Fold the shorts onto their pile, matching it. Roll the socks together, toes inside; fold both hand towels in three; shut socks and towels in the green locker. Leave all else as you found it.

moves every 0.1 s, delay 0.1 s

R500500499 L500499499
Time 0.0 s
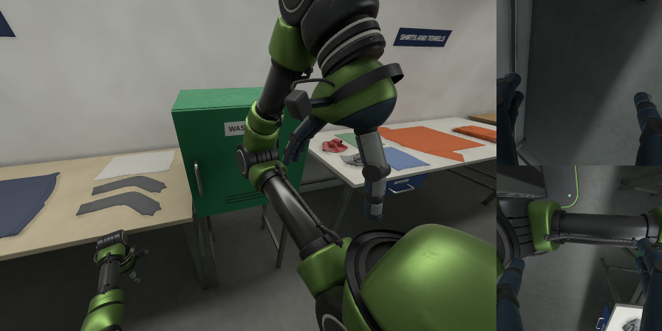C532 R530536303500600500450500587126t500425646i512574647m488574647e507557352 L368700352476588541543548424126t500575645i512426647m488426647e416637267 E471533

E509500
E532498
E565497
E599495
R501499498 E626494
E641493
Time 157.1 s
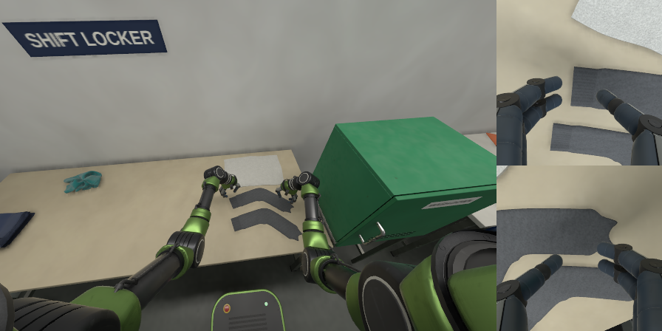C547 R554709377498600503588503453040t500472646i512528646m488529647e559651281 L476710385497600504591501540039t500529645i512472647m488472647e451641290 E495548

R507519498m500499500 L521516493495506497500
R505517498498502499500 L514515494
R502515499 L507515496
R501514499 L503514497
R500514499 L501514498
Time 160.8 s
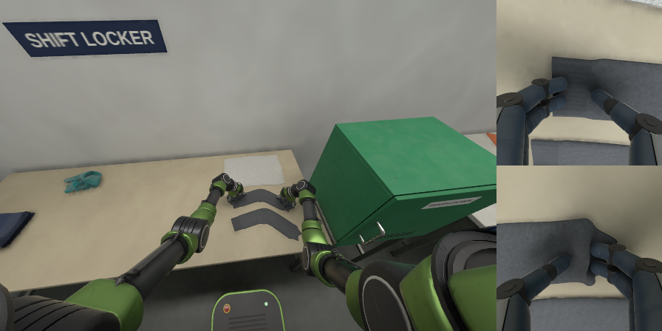C547 R556727376500600500586500450011t500487640i512516644m488515643e560650284 L482726383500600500594501535019t500517642i512482644m488481644e454634299 E495548

R499500499t500499502i500498501m500498501 L499500499t500499501m500503501
R499501499t500496503i500501502m500501502 L499500499t500512504i500491503m500491503
Rt500496503i500502502 Li500490502m500490502
R500499499 L500499498t500510502m500490501
Rt500499501i500501501m500501501 Lt500506501i500493501m500493501
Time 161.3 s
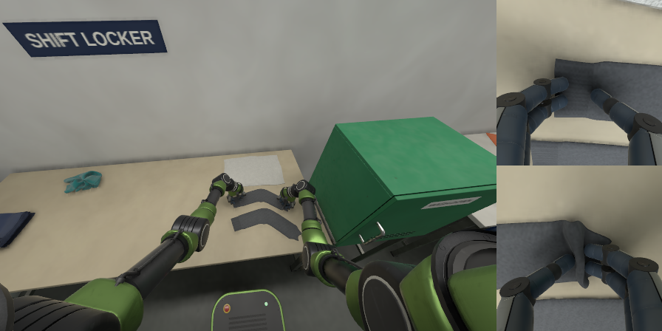C547 R556727377500600500586500450011t500486644i512514645m488513644e560650285 L482726384500600500593500535030t500524645i512477646m488477646e454634300 E495548

Ri500500501m500500501 Lt500505501m500494501
Rt500501500 Li500495501
L499500498
Rt500500501
Rt500501500m500499500 Lt500501500i500499500m500499500
R499501499i500499500 Lt500496499i500503500m500503500
R499502499 Lt500492498i500505499m500506499
Rt500500501i500500501m500500501 L500501499t500492498i500506499m500506499
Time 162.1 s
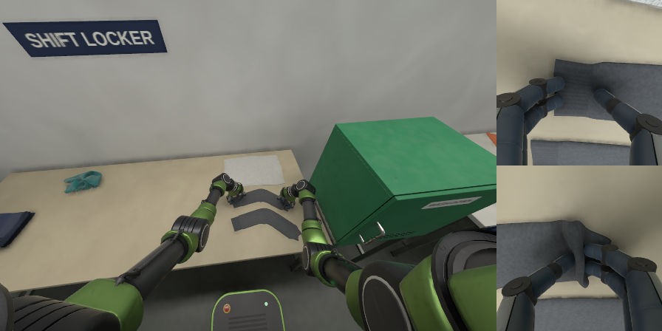C547 R556726377500600500586500450009t500487644i512514645m488513645e560650284 L482726384500600500593500535031t500524645i512476646m488475646e454634299 E495548

Rt500499501i500501501m500501501 L500501499
L500501499t500498500
Lt500501501
Li500500501m500500501
Rt500498501 Lt500502501i500499501m500499501
L499502498
hold
L499502498
hold
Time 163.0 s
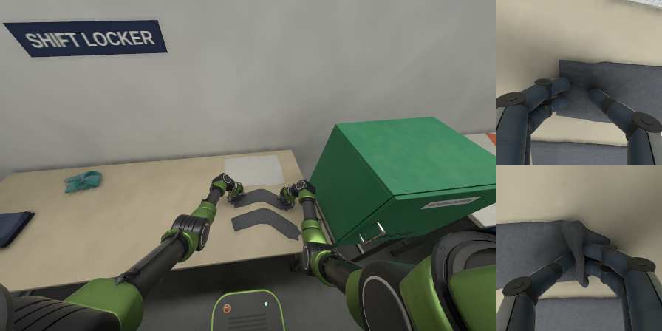C547 R556726377500600500586500450009t500487645i512513646m488513646e560650285 L482726384500600500593500536022t500520645i512480646m488480646e454633301 E495548

Rm500502501 Lt500502501
Ri500502501 L500501498i500498501
Rt500502500i500499500m500499500 Lt500498500i500501500m500501500
Rt500505498i500497499m500497499 Lt500494498i500504499m500504499
Rt500506498i500496499m500496499 L499502498t500493498i500506499m500506499
Rt500507498i500495499m500495499 Lt500492497i500507498m500507498
Rt500507497i500495498m500495498 Lt500488495i500510497m500510497
Rt500507497i500494498m500494498 Lt500487495i500511497m500511497
R500502498i500495499 Lt500488495i500510497m500510497
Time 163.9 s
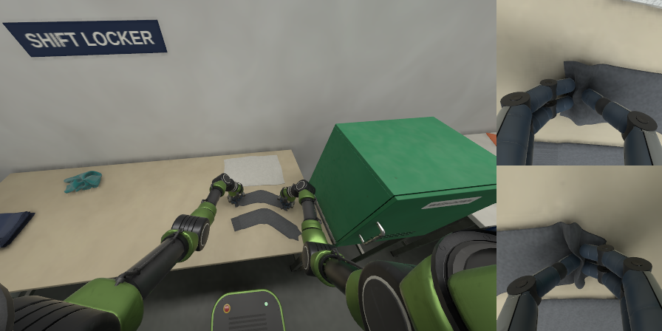C547 R556727377500600500586500450000t500493643i512508644m488509644e560650285 L482727384500600500593501536000t500507640i512490643m488490643e454633300 E495548

Ri500496499m500495499 L500500498t500493498m500506499
Rt500505498 L500501498t500496499i500504499m500504499
Ri500497499m500496499 Lt500499500i500502500m500501500
Rt500504499i500498500 Lt500501502i500500501m500499501
Rt500506498i500496499m500495499 Lt500500501i500501501m500500501
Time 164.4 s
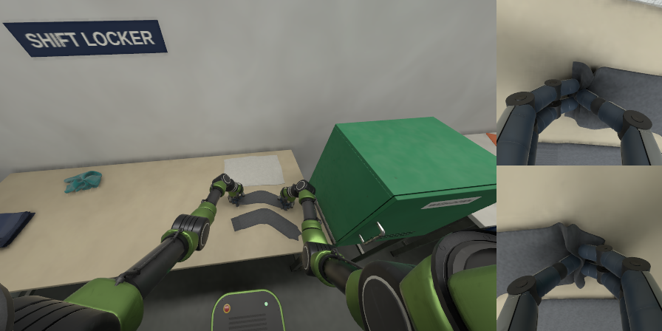C547 R556727377500600500586500450000t500493643i512508644m488508644e560650285 L482727384500600500593500536000t500506642i512492644m488492644e454633301 E495548

Rt500508496i500495498m500494498 Lt500497500i500503500m500502500
R499503499t500512495i500492497m500491497 Lt500494498i500506499m500505499
Rt500519489i500486493m500485493 Lt500490495i500509497m500508497
R499502499t500520489i500485493m500484493 Lt500486492i500512495m500512495
Lt500483490i500515494m500514494
Rt500519489 Lt500482490i500515494m500514494
L499501498i500515493
Li500515493
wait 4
R499495498 L501493497m500514493
R498487497 L503486495
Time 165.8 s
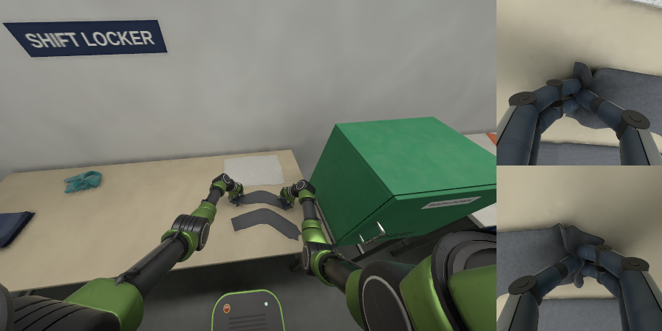C547 R556726377500600500586500450000t500494643i512507644m488507644e560650285 L482726384500600500593500536000t500505642i512493644m488494644e454634300 E495548

R497480497 L504479493
R496476496 L504475493
R496476493 L504476491
R497477491 L504478490
R498481487 L504481486
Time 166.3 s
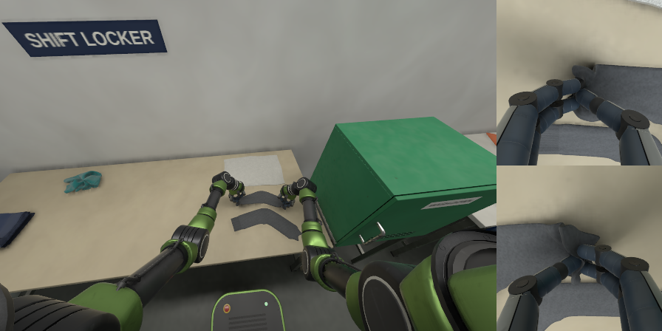C547 R555718375500600500586500450000t500494643i512506644m488507644e559651281 L484718381500600500593500535000t500505642i512493644m488494644e454640292 E495548

R499485482500501500500 L505484484500501500500
R501487478 L505487479
R501489473500502500500 L505489477500502500500
R502489472 L505489475
R501490471500502500500 L505490475500502499500
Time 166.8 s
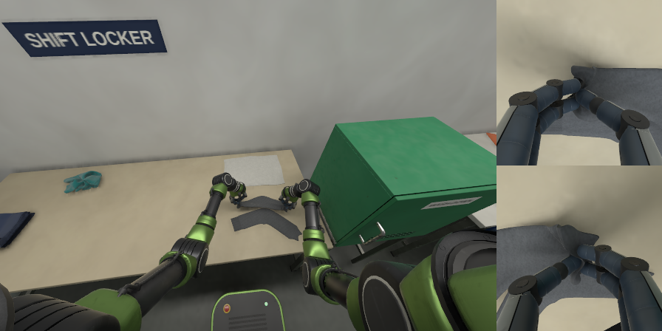C547 R555712366500600500586500448000t500494643i512506644m488507644e558654271 L486712373500600500594500534000t500505642i512493644m488494644e453646282 E495548

R502492472 L504492475
R502495472500502500500 L504495476500502500500
R502499472 L504499477
R501503473 L504503478
R501508474 L504508478
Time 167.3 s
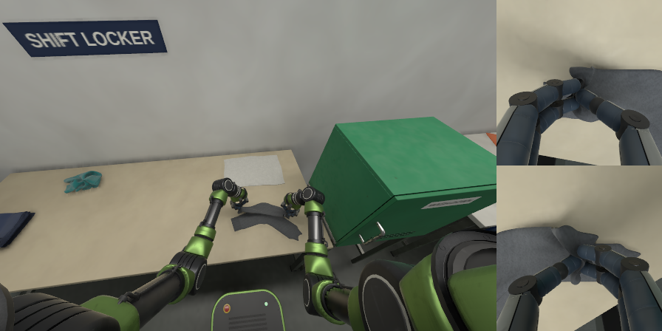C547 R556711355500600500584500446000t500494643i512506644m488507644e557657260 L488710364500600500595500532000t500505642i512493644m488494644e453650273 E495548

R501511475500501500500 L504510478499501500500
R502512475 L503512478
R502512476 L503513479
R502513477499501500500 L503513480
R501512479 L503513482
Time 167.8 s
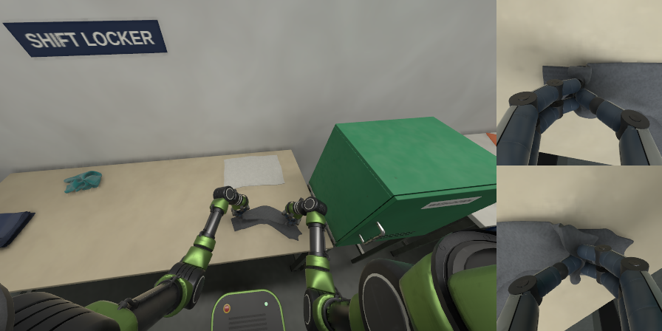C547 R557716345500600500584500446000t500494643i512506644m488507644e555657251 L490715355500600499595500531000t500505642i512493644m488494644e452653266 E495548

R501512483 L502512485
R500512486 L502513489
R500513490 L501513492i500516493
R500513492 L501513494t500482490
R501513493 L501512495
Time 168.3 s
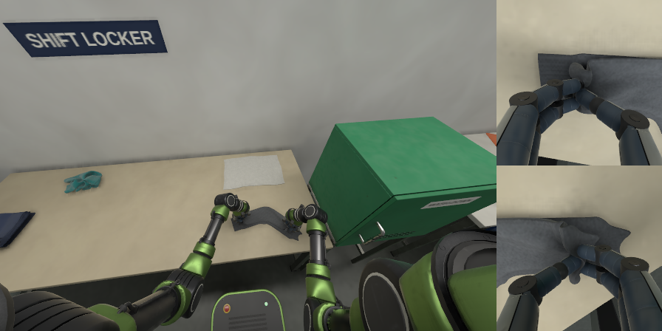C547 R557721340500600500584500445000t500494643i512506644m488507644e554657246 L491721351500600499595500531000t500505642i512493644m488494644e452654263 E495548

R501512494 L501511495
R500508495 L500508496
L500504497501501500500
hold
hold
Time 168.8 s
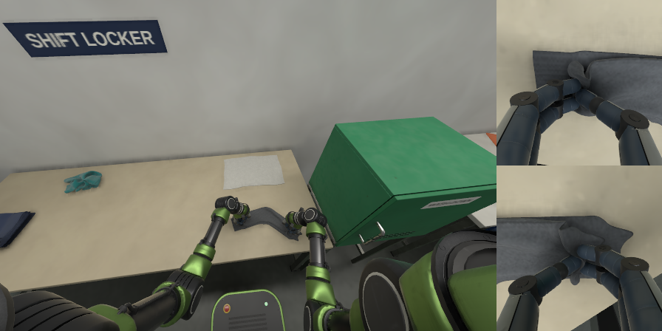C547 R557725338500600500584500445000t500494643i512506644m488507644e554657245 L491724350500600500595500530000t500505642i512493645m488494644e451654262 E495548

hold
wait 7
R501499499 L498499499
R502499498t500517491i500488495m500486494 L497499499t500487493i500511495m500510496
R503499497t500512494i500492497m500490496 L496499498t500499500i500502499m500501500
R503499497t500499500i500502501m500501500 L495499498t500510503i500493501m500492502
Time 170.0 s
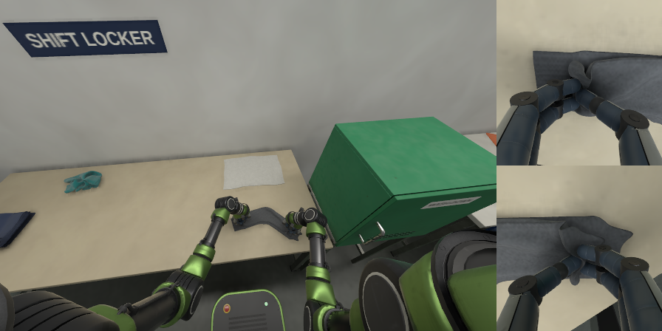C547 R558725338500600500584500445000t500494643i512506644m488507645e554657245 L491724350500600500595500530000t500505642i512493645m488494644e451654262 E495548

R503499497t500490502i500509502m500508502 L495499497t500513504i500490502m500489503
R503499497t500490503i500509502m500509502 L495499498t500512503m500491502
R504499497t500487503i500512502m500511502 L496499498t500509501i500492501m500492501
R504498497t500494501i500506501m500506501 L496499498t500504500i500496500m500496500
R504498497t500493500i500507500m500507500 L496499498t500505500i500495500m500495500
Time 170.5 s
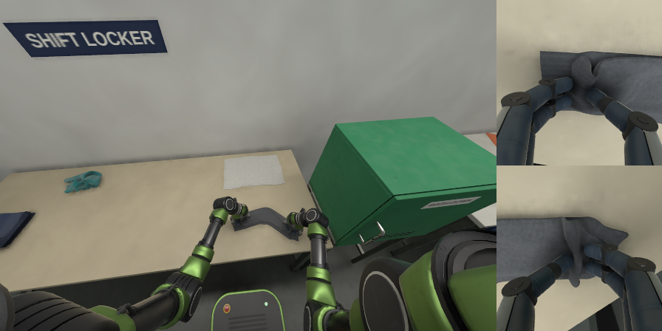C547 R559724337500600500584500445019t500481646i512517647m488517647e554657245 L489724349500600500595500530020t500519646i512482647m488482647e451654261 E495548

R503498496t500497500i500503500m500503500 L495499498m500496500
R503499496t500494500i500506500m500506500 L495499498t500506500i500494500m500494500
R503499496t500497500i500504500m500504500 L495499498t500503500i500496500m500496500
R504499496t500494500i500506500m500506500 L495499497t500505500i500494500m500494500
R505499496t500497500i500503500m500503500 L494498497i500496500m500496500
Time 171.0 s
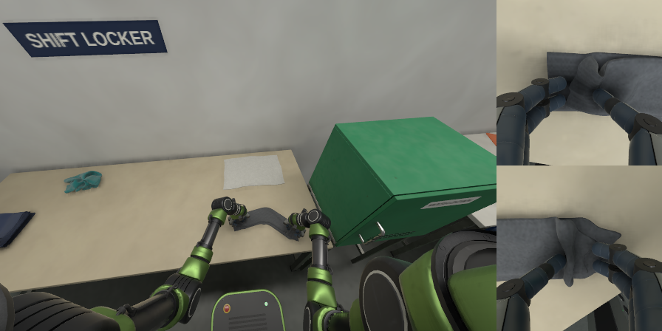C547 R561724336500600500584500445032t500475646i512524647m488524647e553657244 L487724349500600500595500530033t500525646i512475647m488476647e450655260 E495548

R507498495t500496500i500504500m500504500 L492498497t500504500i500497500m500497500
R508498493 L490498496i500498500m500498500
R510497492 L487498495
R511497491t500499500i500502500m500502500 L486497494t500501500i500498500m500498500
R512497491i500501500 L486497495t500501500
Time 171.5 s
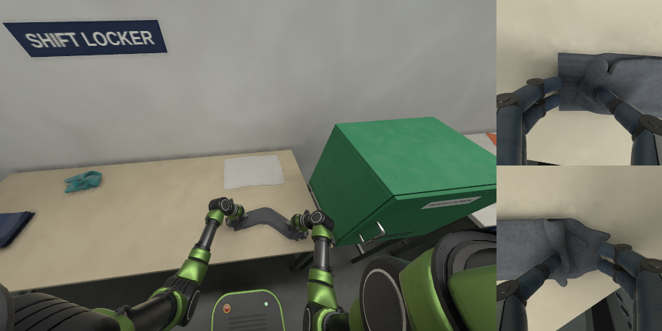C547 R564723334500600500584500445042t500470646i512529647m488529647e553657243 L483723347500600500595500530041t500530646i512471647m488471647e449655258 E495548

R512497491t500499500i500501500 L486496495t500502500m500498500
R510495492i500501500 L486494495i500499500
R508492494501500500500 L486490495
R504486496504500500500 L486482495503500500500
R500481498507500501500 L487474495507500501500
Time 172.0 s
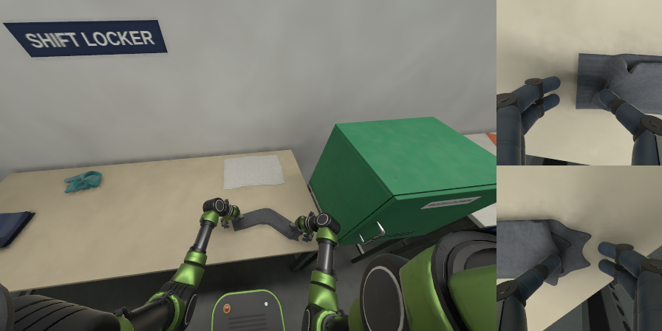C547 R569722331500600500584500445044t500469646i512530647m488530647e552657241 L478721346500600500595500530045t500532646i512470647m488469647e447656255 E495548

R495476501510500501500 L488467494510500501500
R493472502511500501500 L489462494511500502500
R491470504512500501500 L489459494511500501500
R491469504511500501500 L489458495511500502500
R490470505511500502500 L489458495511500502500
